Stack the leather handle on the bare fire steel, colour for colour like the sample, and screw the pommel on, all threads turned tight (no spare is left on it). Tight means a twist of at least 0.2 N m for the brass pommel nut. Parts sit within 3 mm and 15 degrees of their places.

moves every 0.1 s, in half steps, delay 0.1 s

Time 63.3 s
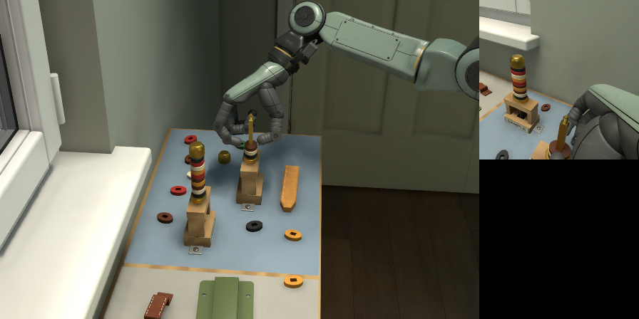C533 R507675535503588453400503498014t522533629i523580631m508553589r487548580e608626521

R491456540482520502500
R487436536476530503500
R479426525472540504500
R471426508473548506500
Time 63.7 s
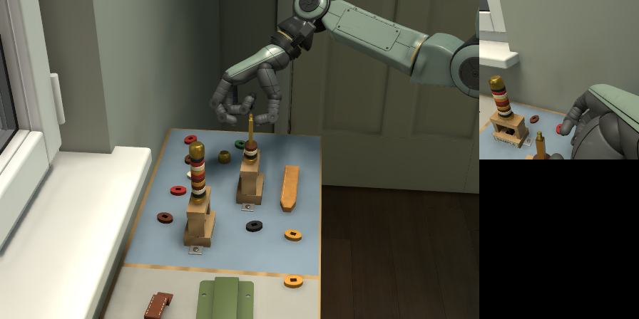C533 R505665542494582443401502513017t522531629i523582631m508553589r487548580e607626523

R464440485479552509500
R459454465485552508500
R465472454491546507500
R472486455495540505500
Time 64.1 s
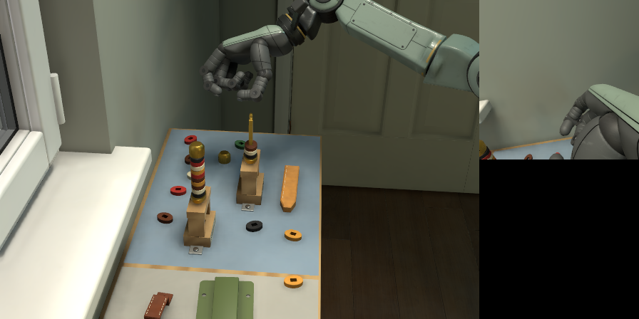C533 R496651540467571437413502549017t522531629i523582631m508553589r487548580e614627517

R476494457497536505500
R482498458499534504500
R490504459498530502500
R495506462500528502500
